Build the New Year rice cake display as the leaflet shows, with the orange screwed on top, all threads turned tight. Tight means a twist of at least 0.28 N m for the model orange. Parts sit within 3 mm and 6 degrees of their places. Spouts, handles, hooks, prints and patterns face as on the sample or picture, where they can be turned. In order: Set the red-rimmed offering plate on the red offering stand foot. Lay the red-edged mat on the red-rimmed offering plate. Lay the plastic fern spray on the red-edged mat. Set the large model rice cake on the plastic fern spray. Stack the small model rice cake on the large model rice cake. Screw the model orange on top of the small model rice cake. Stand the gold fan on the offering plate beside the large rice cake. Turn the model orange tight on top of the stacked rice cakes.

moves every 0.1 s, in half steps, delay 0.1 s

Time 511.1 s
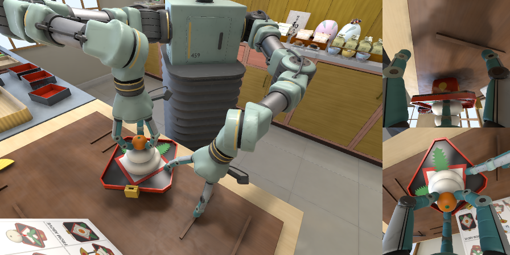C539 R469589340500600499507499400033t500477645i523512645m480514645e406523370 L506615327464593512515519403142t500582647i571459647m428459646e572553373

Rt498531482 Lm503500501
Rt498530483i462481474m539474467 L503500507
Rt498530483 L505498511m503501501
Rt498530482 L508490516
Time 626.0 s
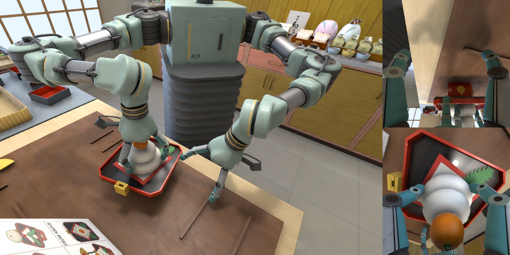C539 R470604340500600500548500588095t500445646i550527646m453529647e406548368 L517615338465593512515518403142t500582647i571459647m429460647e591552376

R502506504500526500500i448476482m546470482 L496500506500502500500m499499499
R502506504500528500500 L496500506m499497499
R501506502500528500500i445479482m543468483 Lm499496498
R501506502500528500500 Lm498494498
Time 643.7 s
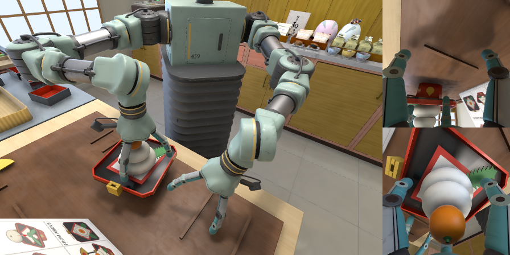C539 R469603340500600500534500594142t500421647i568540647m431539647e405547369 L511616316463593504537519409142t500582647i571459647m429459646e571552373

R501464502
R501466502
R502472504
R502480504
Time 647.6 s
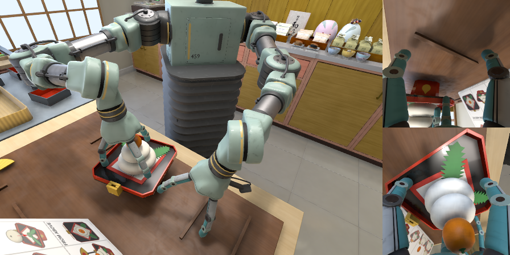C539 R463604339514599503597486518142t500421647i568540647m431539647e397555376 L504615314463593504537519409142t500582647i571459647m429459646e562552373

R506500504500496500500
R505500502500496500500 L497498508
R507498501500494500500
R507498501500494500500e506492493 L499498507
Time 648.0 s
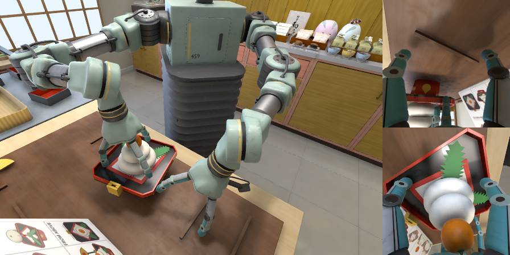C539 R464604339514599503597486520142t500420646i568540647m431539647e397555376 L504615315463593504537519409142t500582647i571459647m429459646e562552373

R506498504500494500500e503496497
R506498504500494500500e501496497 L498496505
R506498504499494498500 L496498506
R508498503499494498500t500502501 Lm499499500
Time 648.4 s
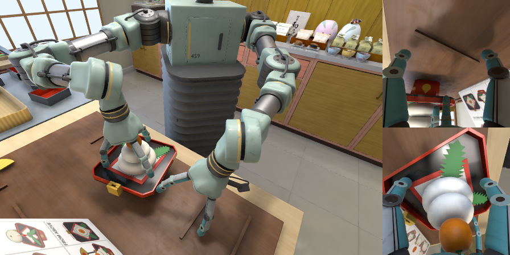C539 R464605339513599503596487523142t500420646i568540647m431539647e398554375 L503615315463593504537519409142t500582647i571459647m430460647e562552373

R508498503499494498500 L497498508m498499500
hold
Rt500505502
Lm497497498
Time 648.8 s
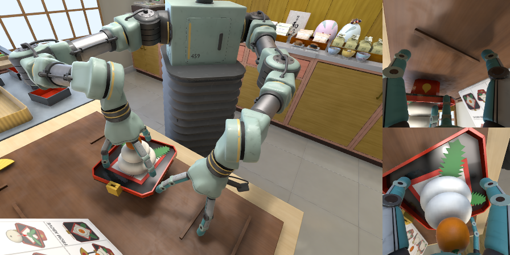C539 R465604339513599503596486525142t500418646i568540647m431539647e398554375 L503615315462593504537519409142t500582647i571459647m430461648e562552373

Rt500506502
hold
Rt500506502 Lm497496498
R501498502502502499500
R498496501502506499500t500506502 L503498505
R496494500501510497500t500506502 Lm497496498
R492494502499514498500t500506501 L504496505m497496498
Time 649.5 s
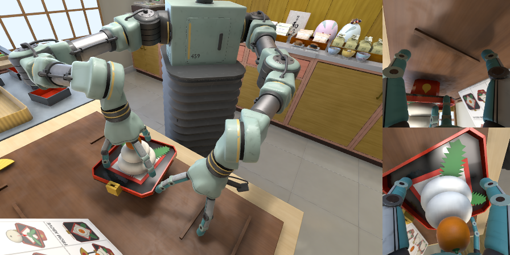C539 R465604339513599503596487524142t500420647i568540647m431539647e398553375 L503615315463593504538519409142t500582647i571459647m429460647e562552373

R493498503499512498500 Lm498496498
R495502504 Lm498496498
R499504503t500499500 L503496505
R502504504500500500500
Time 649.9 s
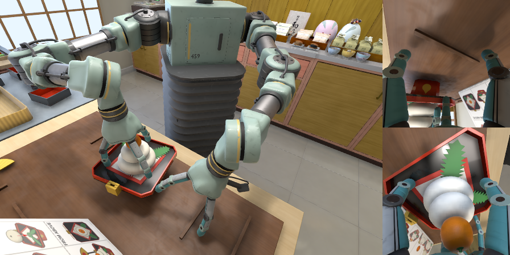C539 R463604339514599502597486518139t500426648i568540647m431539647e397554376 L503615315463593504537519409142t500582647i571459647m428458646e562552373

R503504503500498500500t500497500
R503504503502496499500t500497499 L500498504m499499500
R505504502501496497500t500497499 L498498505
R505504502501494497500t500497499 L496498506m500501500
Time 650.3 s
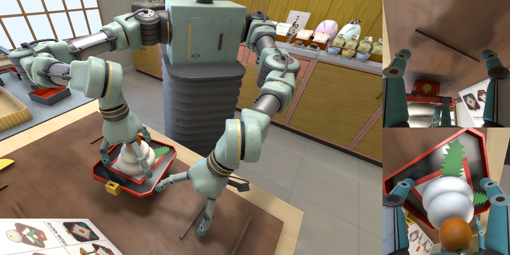C539 R464604339513599502597487519140t500424647i568540647m431539647e398554376 L503615315463593504537519409142t500582647i571459647m427457645e561552373

R508504503501492497500 L494498507m500501500
R508504503499490498500t500498500 L494498507m500501500
R507502501501490497500 L496498506
R507502501 L496498506
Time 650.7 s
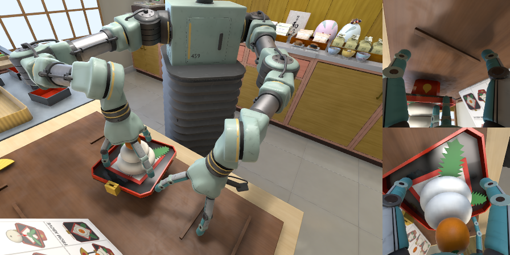C539 R465605340513599503597487522142t500420646i568540647m431539647e398554375 L503615315463593504537519409142t500582647i571459647m429459646e561552373

R507502501501492497500 L496498506
Rt500502501 L496498506
Rt500504501 Lm498498499
Rt500505502 Lm497497499
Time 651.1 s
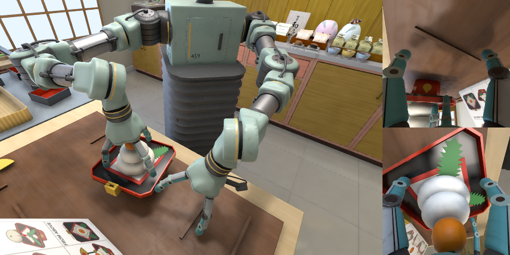C539 R465605340512599504596487525142t500417645i568540647m431539647e399554375 L502615315463593504537519409142t500582647i571459647m430461647e561552373

R504500500498496496500t500506502
Rt500507502 Lm496496498
Rt500508503
Rt500509503 Lm496495497
R504500500t500510503 Lt500496500i496502500m500499498
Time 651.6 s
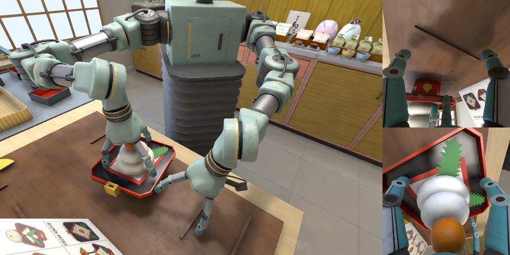C539 R465605340512599503596488526142t500417645i568540647m431539647e399554375 L502615315462593504537519409142t500582647i571459647m431461648e561552373

R502496499501500497500 L503498505t500488500i489506500m508504499
R497492497501504497500t500511503 L509498505t500488500i490506500m509505500
R495486498500506496500t500511503 L516498501t500490499i491506499m511506500
R496480500 L520492500t500493500i491506500m510505500
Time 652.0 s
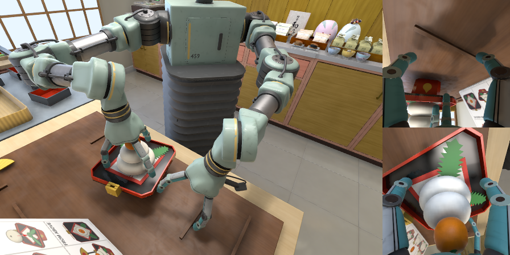C539 R464604339512599503596487524141t500422647i568540647m431539647e399554375 L502615315463593504537519409125t500570647i561465647m438465647e561552373

R499470503499500498500t500506502 L515478500t500495500i490506500m510505500
R499460503500496500500t500499500 L508464503t500495500i491505500m509505500
R499454503497484503500t500494499 L503450505498502501500t500494500i496502500m504502500
R502452504494468507500t500493498 L495444509499506503500t500493500i497501500m504502500
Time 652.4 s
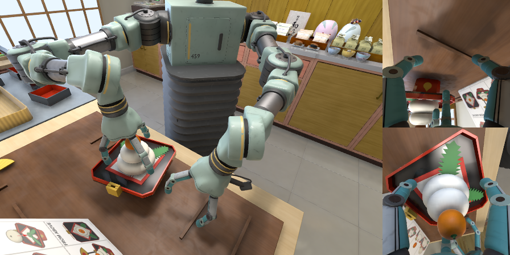C539 R464600339513599503596486524138t500427648i568540647m431539647e398552375 L504612315463593504537519409103t500563647i550472647m450471647e563551373

R504454505492450510500 L486448517500516504500t500500501i494503500m505503500
R506456504491438515500 L476454524503526507500t500488500i478513497m522513497
R506460504491436515500 L466462531503534512500t500497500i499500500m500501500
R506464504493442514500 L463466535504538514500i506497500m495497500
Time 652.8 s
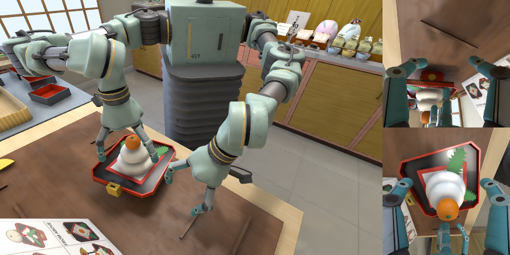C539 R464593339507600502587493549142t500421647i568540647m431539647e400546373 L502605317461592508528520406079t500554647i538478646m462478646e563546373

R503472503496456511500 L466472531503534512500
R503478503497468508500 L475478527502526510500
L486486517501516506500i502499500
R502492504499492503500 L495492513
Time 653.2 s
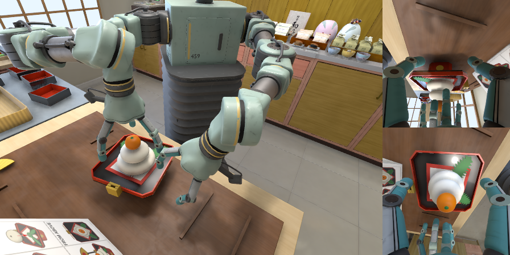C539 R464589339501600500572499569142t500421647i568540647m431539647e402541371 L496601321457589517509523403094t500556647i548473646m453473647e556544373

hold
hold
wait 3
L503498507
hold
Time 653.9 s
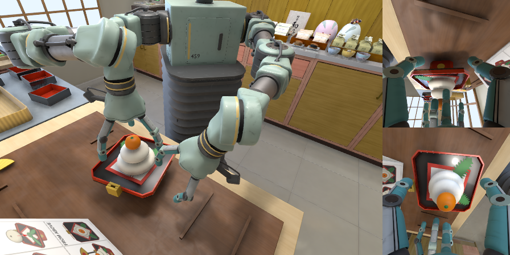C539 R464589339500600500570500571142t500421647i568540647m431539647e402540370 L495600321457588518507523403095t500556647i548473647m452472646e555544373

hold
L503498507
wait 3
Rt500510500i493495500m507497500
Rt500513500i490494500m510495500
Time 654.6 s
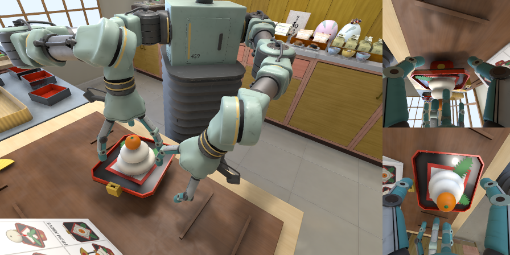C539 R464589339500600500571500571142t500421647i568540647m431539647e402540370 L495600322457588518507523403095t500556647i548473647m452472646e556545373

Rt500511500i490494500m509495500
Rt500507500i490494500m509495500
Rt500504500i490494500m509495500
Rt500504500i490494500m509495500
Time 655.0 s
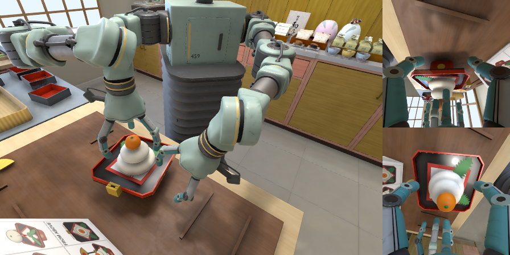C539 R464589339500600500571500571116t500435647i557533647m442533647e402540370 L495600322457588518507523403095t500556647i548473647m452472646e556545373

Rt500505500i490494500m509495500
Rt500507500i490494500m509495500
Rt500508500i490494500m509495500
Rt500508500i490494500m509494500
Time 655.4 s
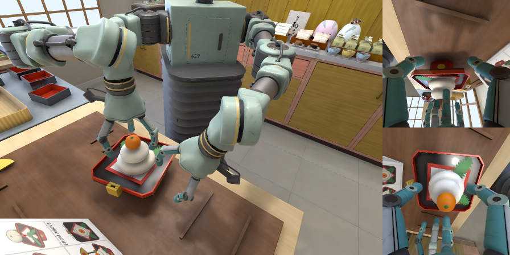C539 R464589339500600500571500571093t500441647i544526647m453527647e402540370 L495600322457588518507523403095t500556647i548473647m452472646e556545373

Rt500508500i490494500m510494500
Rt500508500i495497500m510494500
Rt500510500i495497500m505497500
Rt500512500i496498500m506497500
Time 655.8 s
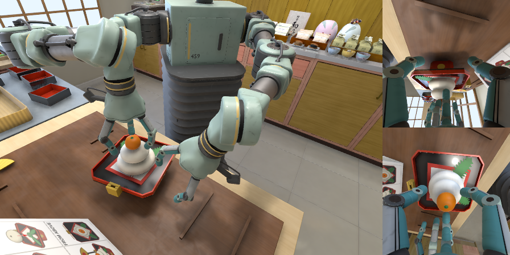C539 R464589339500600500571500571070t500451647i534519647m464520647e402540370 L495600322457588518507523403095t500556647i548473647m452472646e556545373

Rt500508500i499500500m502499500
Rt500509498i487492496m515492496
Rt500504500i499499500m502499500
Rt500509498i490494497m510494497
